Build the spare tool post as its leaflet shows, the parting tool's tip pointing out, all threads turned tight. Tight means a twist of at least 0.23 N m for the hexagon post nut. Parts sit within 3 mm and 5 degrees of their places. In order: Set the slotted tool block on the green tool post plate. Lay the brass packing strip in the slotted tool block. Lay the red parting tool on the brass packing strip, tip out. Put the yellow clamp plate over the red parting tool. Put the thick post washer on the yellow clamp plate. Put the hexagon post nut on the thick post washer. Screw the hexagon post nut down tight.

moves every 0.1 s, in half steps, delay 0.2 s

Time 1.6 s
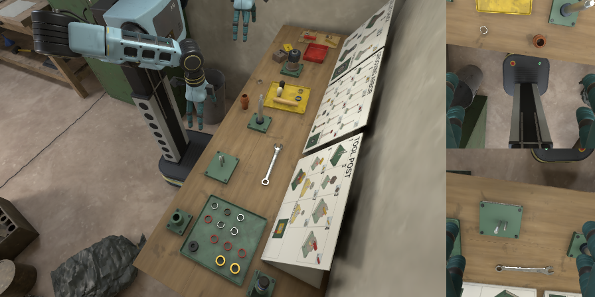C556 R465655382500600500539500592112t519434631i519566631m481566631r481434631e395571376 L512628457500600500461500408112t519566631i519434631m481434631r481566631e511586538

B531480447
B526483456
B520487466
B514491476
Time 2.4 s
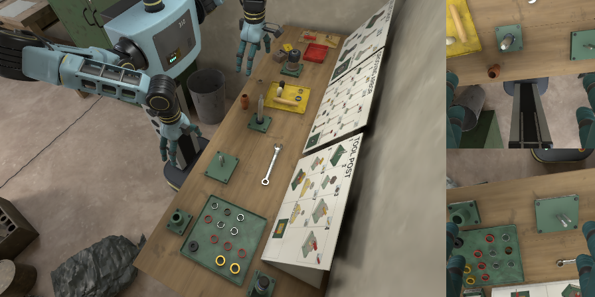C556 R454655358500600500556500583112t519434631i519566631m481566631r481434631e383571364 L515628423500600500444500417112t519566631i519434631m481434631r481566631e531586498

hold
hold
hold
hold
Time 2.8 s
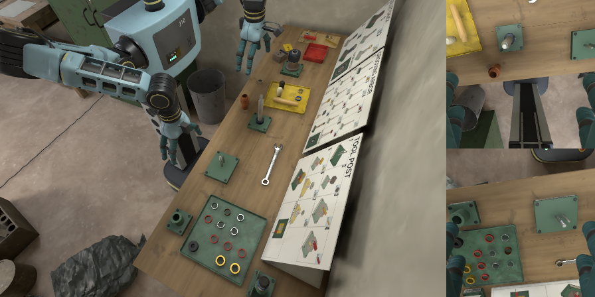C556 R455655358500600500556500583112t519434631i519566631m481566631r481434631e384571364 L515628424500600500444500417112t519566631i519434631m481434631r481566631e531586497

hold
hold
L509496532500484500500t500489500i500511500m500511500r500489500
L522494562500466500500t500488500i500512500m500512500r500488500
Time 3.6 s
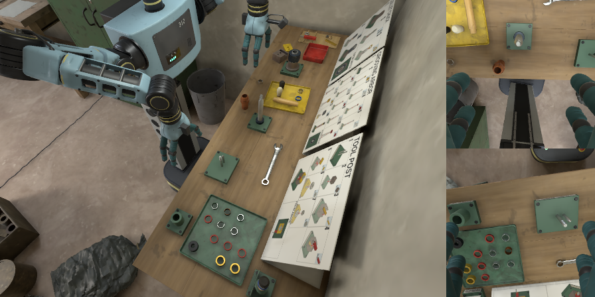C556 R455655358500600500556500583112t519434631i519566631m481566631r481434631e384571364 L520627436500600500466500406089t519552631i519447631m481447631r481553631e532587510

L546520637503424501500t500491500i500514500m500514500r500486500e483536631
L547530634503422501500t500479498i500530496m500530496r500470496e473542627
L545542631503422501500t500496500i500505500m500505500r500494500
L544552629503422501500t500508500i500489499m500489499r500511499
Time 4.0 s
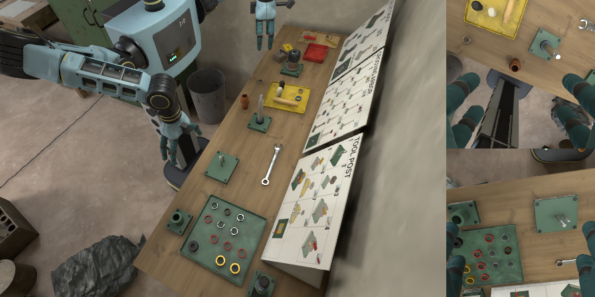C556 R455655358500600500556500583112t519434631i519566631m481566631r481434631e384571364 L528630458500600499508499400060t519540631i519463632m481463632r481537632e530593532

L542564623503422501500r500519500
L540574620503424501500
L539582615503424501500
L537586612503422501500t500501500
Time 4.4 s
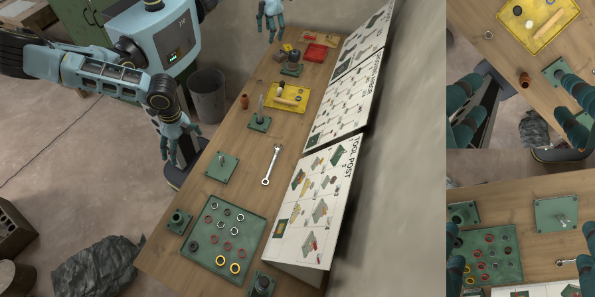C556 R455655358500600500556500583112t519434631i519566631m481566631r481434631e384571364 L535639477499600499549499413077t519547631i519454631m481454631r481546631e523604551

L536588610503422501500
L536588610503422498500
L536590610503422498500
L536590610503422498500e422556546
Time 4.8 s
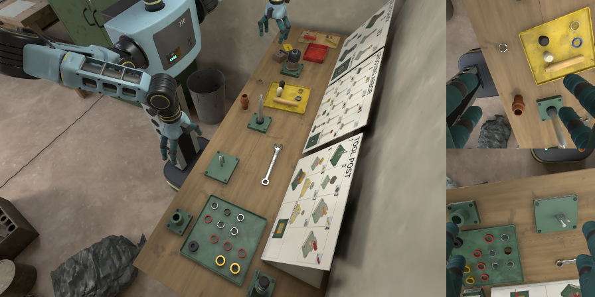C556 R455655358500600500556500583112t519434631i519566631m481566631r481434631e384571364 L543655497499600499584500446079t519548631i519452631m481452631r481548631e512616564

L536590610502422499500
L538590609502424499500
L538590609503424501500
L536590610504422499500
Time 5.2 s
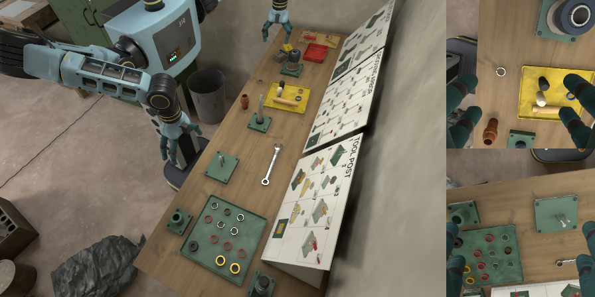C556 R455655358500600500556500583112t519434631i519566631m481566631r481434631e384571364 L549668512499600499598500481079t519548631i519452631m481452631r481548631e500624571

L536590610504422499500e457520514
L536590610503422498500e462520511
L536586606503426498500
L532582601503430498500
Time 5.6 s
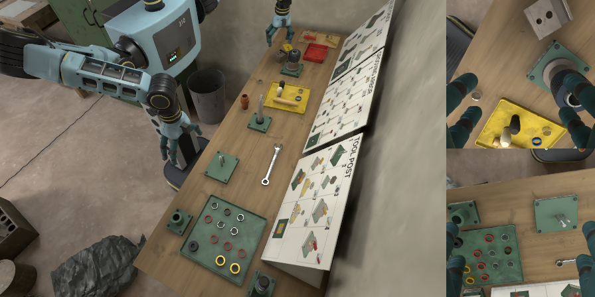C556 R455655358500600500556500583112t519434631i519566631m481566631r481434631e384571364 L555683530499600499597501524079t519548631i519452631m481452631r481548631e492627573

L529572588503438498500
L524558573501448497500
L515536548501466497500
L506518527
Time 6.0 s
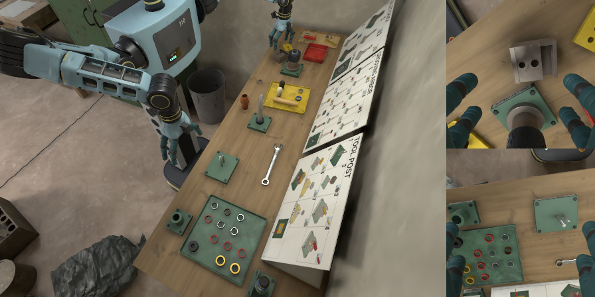C556 R455655358500600500556500583112t519434631i519566631m481566631r481434631e384571364 L561695544499600499582501557079t519548631i519452631m481452631r481548631e491628574

hold
L498500504502498499500
hold
hold
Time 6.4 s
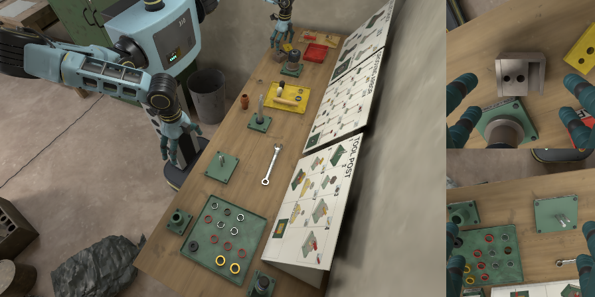C556 R455655358500600500556500583112t519434631i519566631m481566631r481434631e384571364 L562697548500600500577500563079t519548631i519452631m481452631r481548631e491628574

L499518498e503506498
L499538498
L499554498502498499500
L499558498e523484495
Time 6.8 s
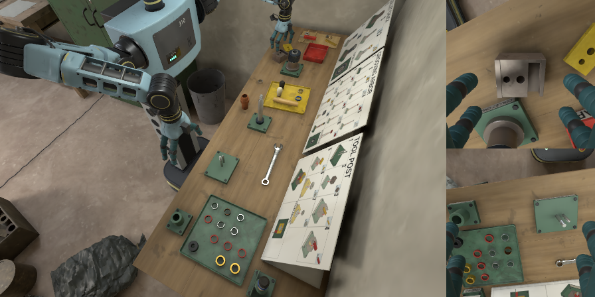C556 R455655358500600500556500583112t519434631i519566631m481566631r481434631e384571364 L562701547500600500577500563079t519548631i519452631m481452631r481548631e492628573

L499554498e527476494
L499546498e529474493
L497538499e524478494
L497530499
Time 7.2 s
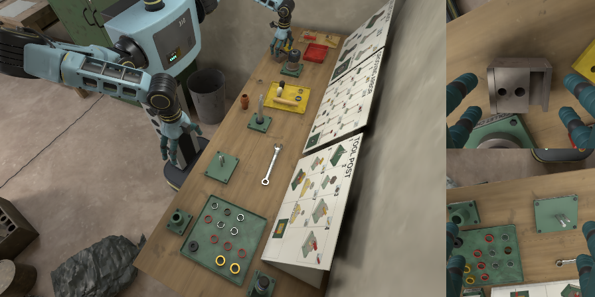C556 R455655358500600500556500583112t519434631i519566631m481566631r481434631e384571364 L562709547500600501577500564079t519548631i519452631m481452631r481548631e496625572

L496522501
L497516499t500495500i500507500m500507500r500494500
L498512501t500489500i500513500m500513500r500488500e509492496
L498508501t500489500r500488500e509490496
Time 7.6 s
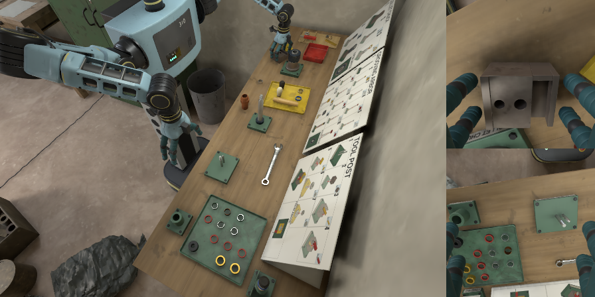C556 R455655358500600500556500583112t519434631i519566631m481566631r481434631e384571364 L562714547500600501577499564074t519545631i519455631m481455631r481545631e498624571

Lt500496500r500493500e508490497
Lt500486498i500524496m500524496r500477496
Lt500473494i500543487m500543487r500459488
Lt500466490i500551479m500551479r500449479
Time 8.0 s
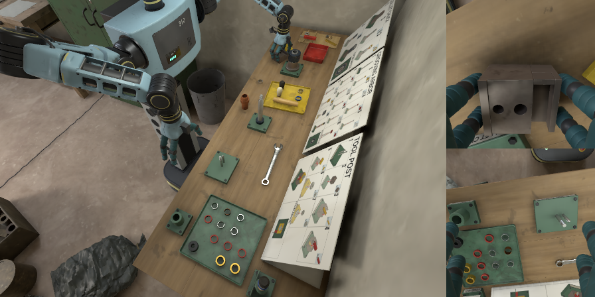C556 R455655358500600500556500583112t519434631i519566631m481566631r481434631e384571364 L562715547500600501577499564060t519538631i519462631m481462631r481538631e500622571

Li500549480m500549480r500451480
Lt500470492i500546482m500546482r500454483
Lt500473493i500543485m500543485r500458485
Lt500475494i500541487m500541487r500460487
L497490499499502498500t500477495i500538488m500538488r500463489
L497472499499508498500i500538489m500538489
L498448497500522500500i500537489r500464489
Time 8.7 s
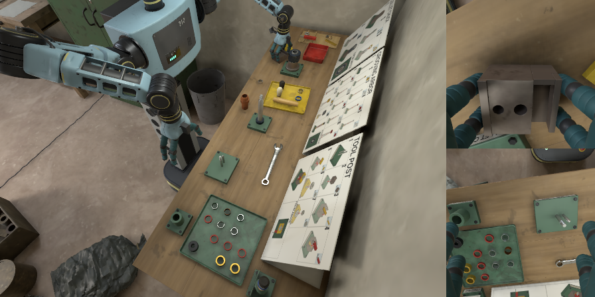C556 R455655358500600500556500583112t519434631i519566631m481566631r481434631e384571364 L562714547500600500577500564059t519538631i519462631m481462631r481538631e499622571

L496422493500540500500
L491408487500554500500
L487396477500564500500
L484398468500568500500
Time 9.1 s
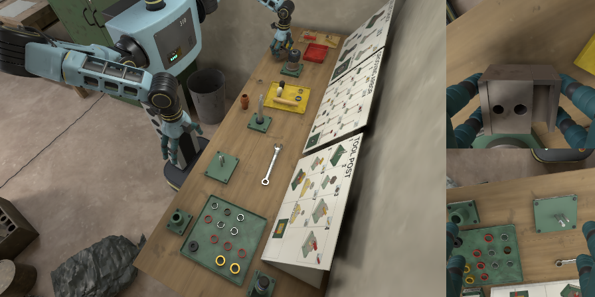C556 R455655359500600500556500583112t519434631i519566631m481566631r481434631e384571364 L561704546500600500589500545059t519538631i519462631m481462631r481538631e495622573

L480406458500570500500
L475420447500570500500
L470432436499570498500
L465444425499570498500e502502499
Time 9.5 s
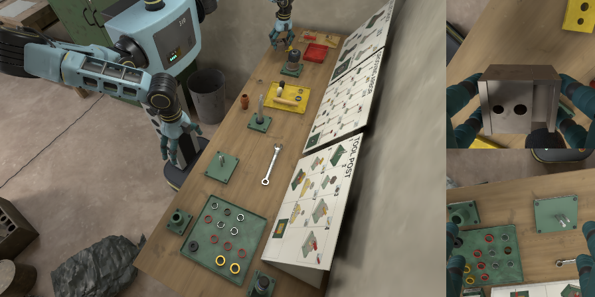C556 R455655359500600500556500583112t519434631i519566631m481566631r481434631e384571364 L559690539500600500600500508059t519538631i519462631m481462631r481538631e492621574

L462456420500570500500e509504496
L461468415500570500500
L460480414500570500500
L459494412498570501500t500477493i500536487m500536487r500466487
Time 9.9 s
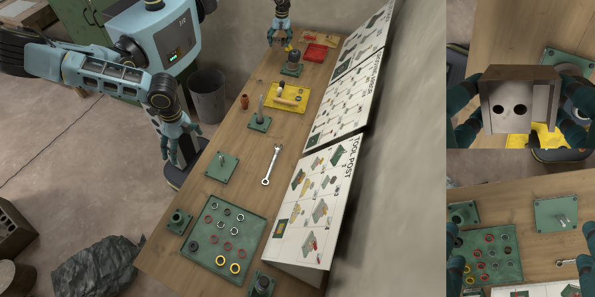C556 R455655358500600500556500583112t519434631i519566631m481566631r481434631e384571364 L554684528501600500596499474048t519532630i519468630m481468630r481531630e492621574

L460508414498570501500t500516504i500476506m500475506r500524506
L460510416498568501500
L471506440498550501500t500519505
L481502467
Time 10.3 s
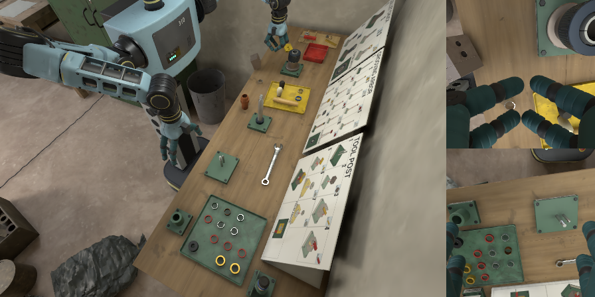C556 R455655358500600500556500583112t519434631i519566631m481566631r481434631e384571363 L547684513501600500576499435041t519531631i519474630m481473630r481527630e498619572

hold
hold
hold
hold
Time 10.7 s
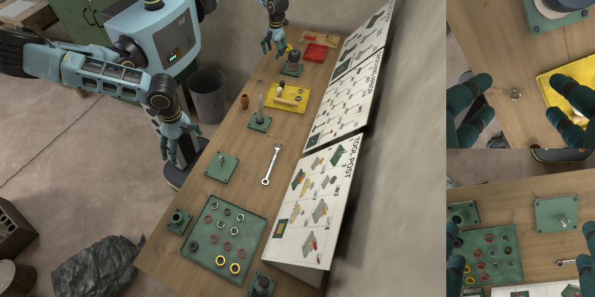C556 R455655358500600500556500583112t519434631i519566631m481566631r481434631e384571363 L545684510500600499571499429053t519535631i519465631m481465631r481535631e500619571

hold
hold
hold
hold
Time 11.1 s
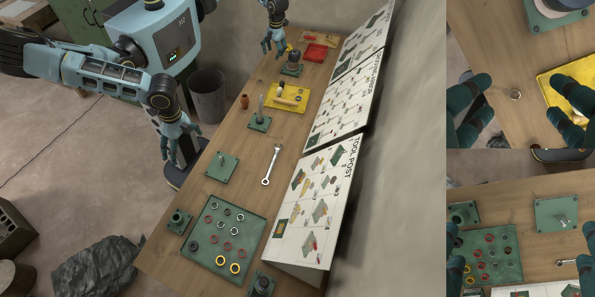C556 R455655358500600500556500583112t519434631i519566631m481566631r481434631e384571363 L546685510500600499571499429053t519535631i519465631m481465631r481535631e500619571

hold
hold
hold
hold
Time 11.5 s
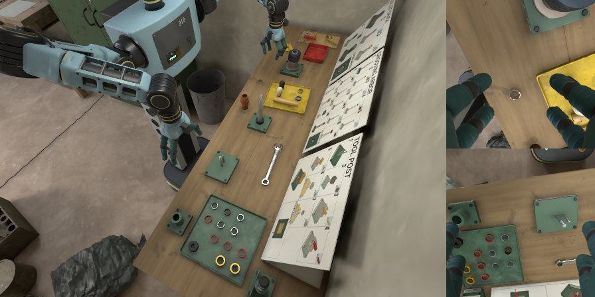C556 R455655358500600500556500583112t519434631i519566631m481566631r481434631e384571363 L545684510500600499571499430053t519535631i519465631m481465631r481535631e500619571

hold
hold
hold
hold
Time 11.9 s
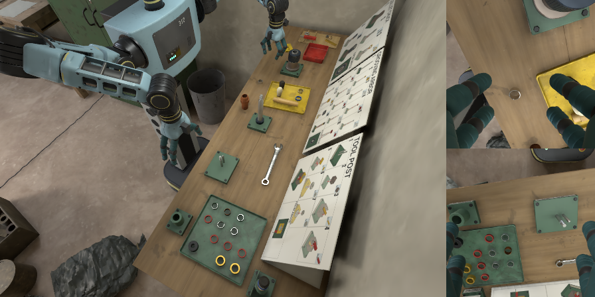C556 R455655358500600500556500583112t519434631i519566631m481566631r481434631e384571363 L545684510500600499571499430053t519535631i519465631m481465631r481535631e500619571

hold
L509492525500474500500t500504500i500496500m500497500r500503500
L521486553500444500500t500513500i500487500m500487500r500513500
L534486585500412500500i500487500
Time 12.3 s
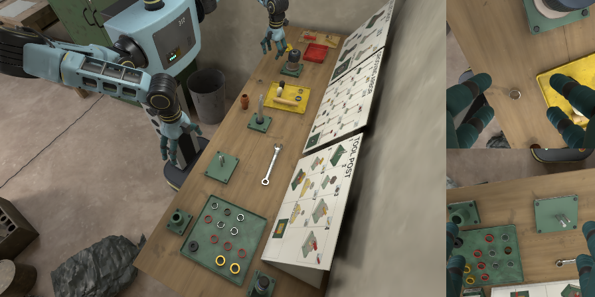C556 R455655358500600500556500583112t519434631i519566631m481566631r481434631e384571363 L546684512500600499576499434057t519537631i519464631m481464631r481536631e499619571

L543492606500392500500e459508515
L548508614500380500500e469506511
L549524616501374502500e478506507
L545540609503376501500t500501500e488508503
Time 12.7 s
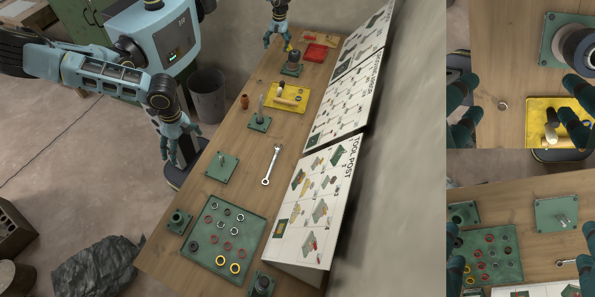C556 R455655358500600500556500583112t519434631i519566631m481566631r481434631e384571363 L552683526500600499598500479078t519547631i519453631m481453631r481547631e493620574

L541552600503384501500
L532554582503400501500
L524552563502418499500
L515536541503446498500
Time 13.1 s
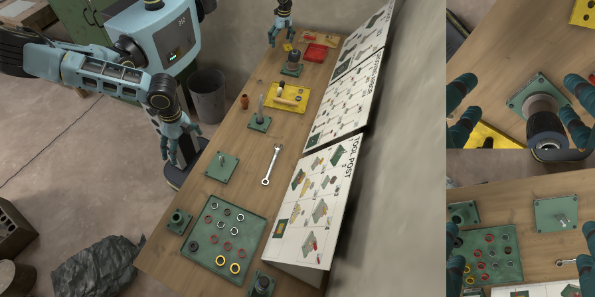C556 R455655358500600500556500583112t519434631i519566631m481566631r481434631e384571363 L560691542499600499590501544080t519548631i519452631m481452631r481548631e492621574

hold
hold
hold
hold
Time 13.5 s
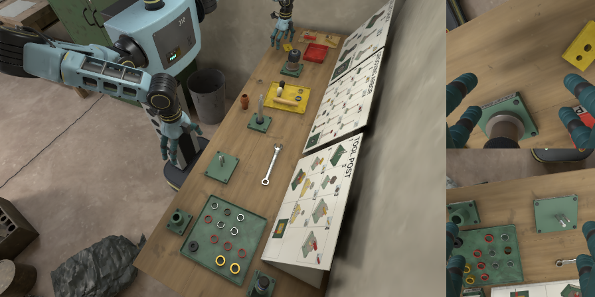C556 R455655358500600500556500583112t519434631i519566631m481566631r481434631e384571363 L562695547500600500577500563080t519548631i519452631m481452631r481548631e493620574

hold
hold
hold
L496496501
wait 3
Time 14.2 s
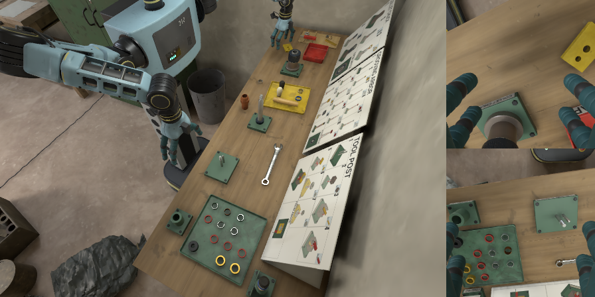C556 R455655358500600500556500583112t519434631i519566631m481566631r481434631e384571363 L562695547500600500577500564080t519548631i519452631m481452631r481548631e493620574

L465498513500496500500
L432496528500492500500e427506519
L398494545500488500500e391504523
L379492553498488501500e373502518
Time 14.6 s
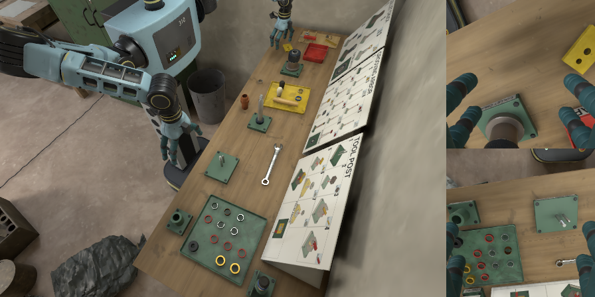C556 R455655358500600500556500583112t519434631i519566631m481566631r481434631e384571363 L556695550500600501576499565080t519548631i519452631m481452631r481548631e488620575

L370490556498488501500e362498509
L368490558498486501500e356484499
Re500500500 L366492559498486501500e363456487
L368494558498486501500e380416478
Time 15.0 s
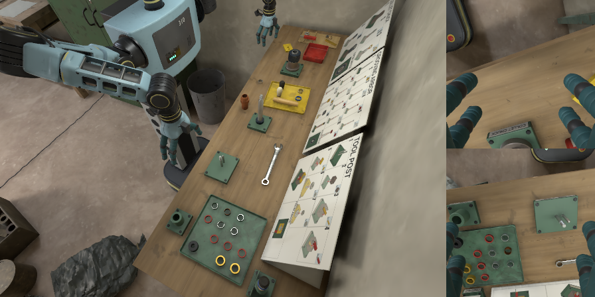C556 R455655358500600500556500583112t519434631i519566631m481566631r481434631e384571363 L538694558501600500571500570080t519548631i519452631m481452631r481548631e466620578

L382492551501488502500e435352471
L401492543501490502500e503294457
L416492536499492503500e574268437
L419494534498492501500e627280412
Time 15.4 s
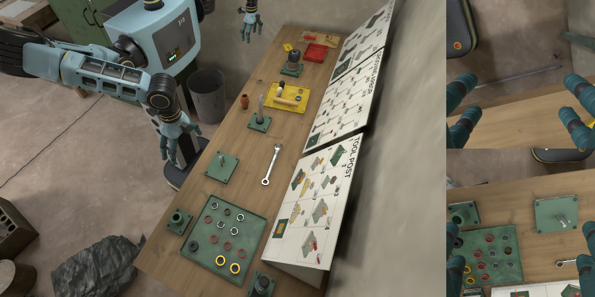C556 R454655359500600500556500583112t519434631i519566631m481566631r481434631e384571363 L519693566500600500566500575080t519548631i519452631m481452631r481548631e453600574

L414492540498490501500e651324399
L411492546502488499500e640380406
L414492551506488498500e603432431
L425492549506490498500e561468458
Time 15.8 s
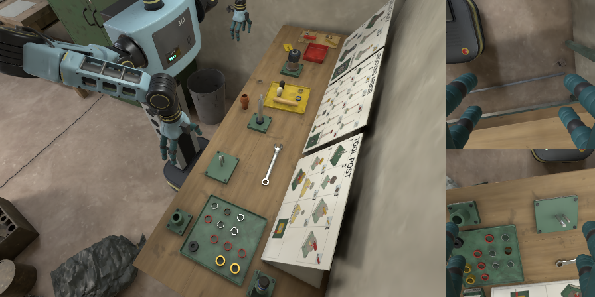C556 R455655358500600500556500583112t519434631i519566631m481566631r481434631e384571363 L505692571499600497563503578080t519548631i519452631m481452631r481548631e473569559

L449494536e530486480
hold
hold
hold
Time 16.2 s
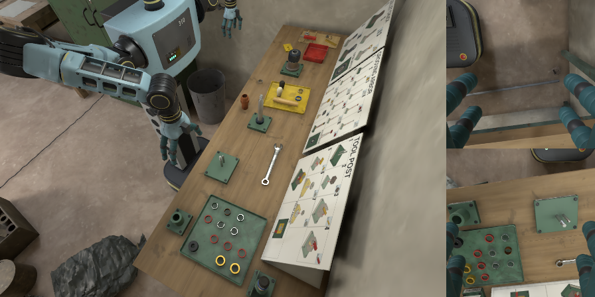C556 R455655358500600500556500583112t519434631i519566631m481566631r481434631e384571363 L496691578500600500560500580080t519548631i519452631m481452631r481548631e480565554

hold
hold
Re491524482
Re479558461
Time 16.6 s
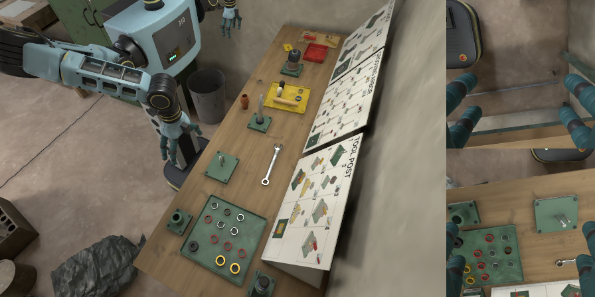C556 R455655358500600500556500583112t519434631i519566631m481566631r481434631e384571363 L496691578500600500560500580080t519548631i519452631m481452631r481548631e481565554

Re471588445
Re474604443
Re479610447
Re488604456
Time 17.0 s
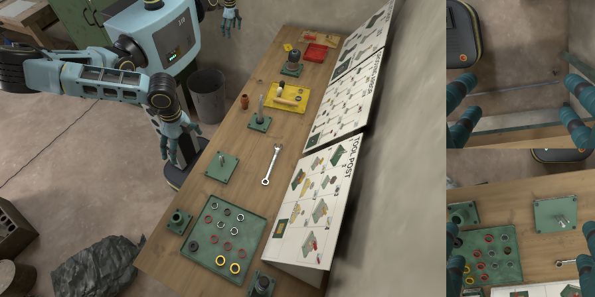C556 R455655359500600500555500583112t519434631i519566631m481566631r481434631e381582356 L495691578500600500560500580080t519548631i519452631m481452631r481548631e481565554

Re494594466
R497500499e495580474 L498500501500502500500
R479500485e479590485 L501506494501530497500
R452500467 L503514486501566494500
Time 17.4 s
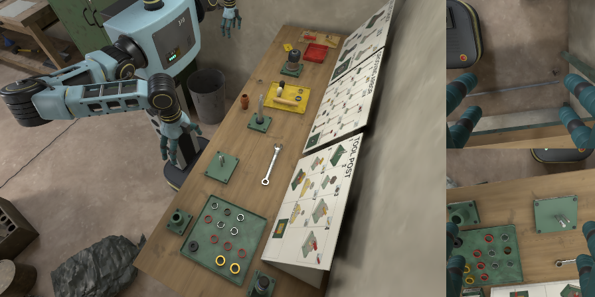C556 R455655358500600500555500583112t519434631i519566631m481566631r481434631e379598350 L495691578500600500560500580080t519548631i519452631m481452631r481548631e481565554

R421500449 L506522480502594492500
R397502438 L505524478503610491500
R382508441e435658554 L506524477503614491500
R375512448e428604569 L508524476503614491500
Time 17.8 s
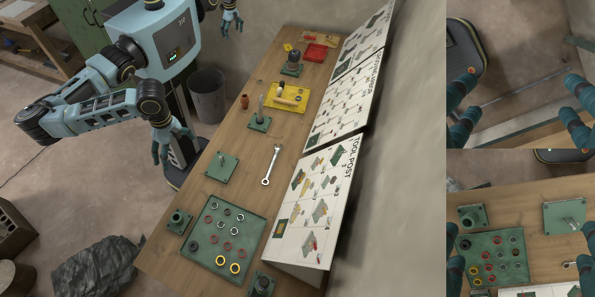C556 R442654350501600501555499583112t519434631i519566631m481566631r481434631e371620351 L497695574504600500592496540080t519548631i519452631m481452631r481548631e478567557

R368516459e412552584 L509526477505612490500
R360516469e405522596 L510526479507614488500
R356518484e406514609 L507526478510614489500
R355520497e414514621 L509526477511616488500
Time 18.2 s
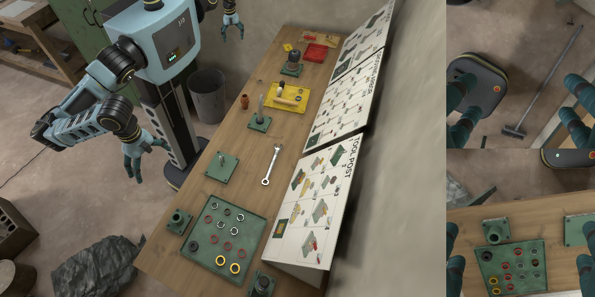C556 R424657344502600501556498583112t519434631i519566631m481566631r481434631e358635364 L498698571508600499598492485080t519548631i519452631m481452631r481548631e474570560

R357524512e426516632 L508526476512616490500
R363528525e439520640 L511526476514616488500
R375530536e455520639 L511526476514614488500
R390528541 L511526476516614487500
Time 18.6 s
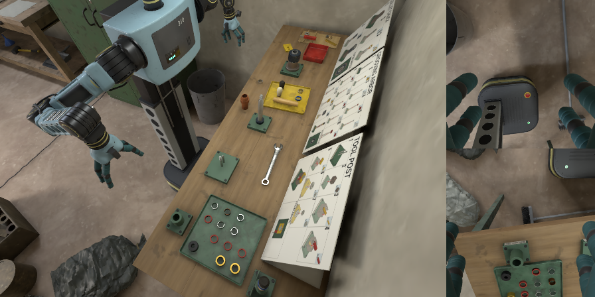C556 R401661345501600500556499583112t519434631i519566631m481566631r481434631e345638385 L499702567514599498567489427080t519548631i519452631m481452631r481548631e478573562

R410526542 L510526475518614488500
R429522534 L509526473518612488500
R454516525 L506522480515588490500
L503512486510552493500
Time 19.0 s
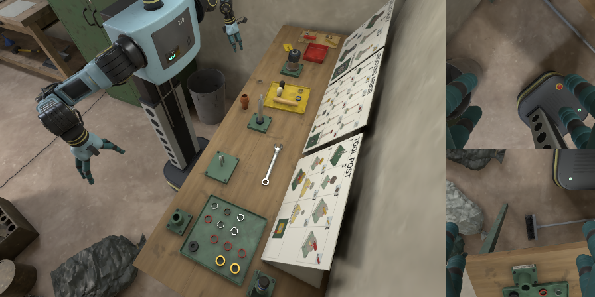C556 R383665352500600500556500583112t519434631i519566631m481566631r481434631e341642406 L501707563519598497502497400080t519548631i519452631m481452631r481548631e495576560

L501506494505524497500
hold
hold
hold
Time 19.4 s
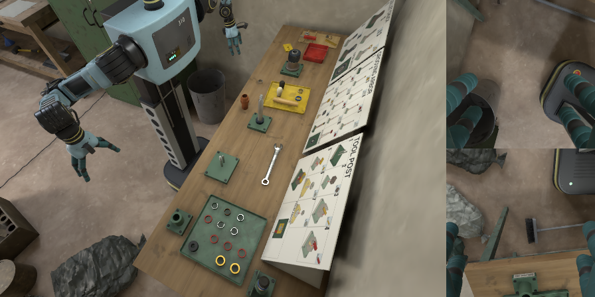C556 R381666353500600500556500583112t519434631i519566631m481566631r481434631e341642410 L501708562521598497485500401080t519548631i519452631m481452631r481548631e500579559

hold
hold
L502500499
R501500497 L503500498
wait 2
R502500499
